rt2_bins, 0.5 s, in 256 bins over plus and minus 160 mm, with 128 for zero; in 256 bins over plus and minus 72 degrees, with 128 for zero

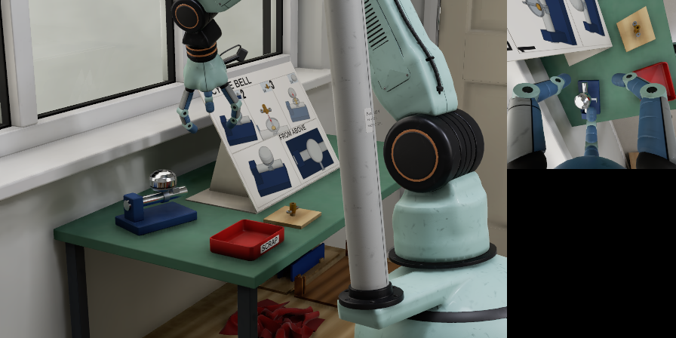R 531 21 225, 24 -28 -93, -79 50 -35, 70, tips 0 -43 146, 37 21 147, -37 21 147. Camera -856 997 612, 76 -59 -28, -62 -79 -1

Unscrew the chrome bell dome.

0 166 171 117 160 117 115 129 128 128 128 128 128 128 128 128 128
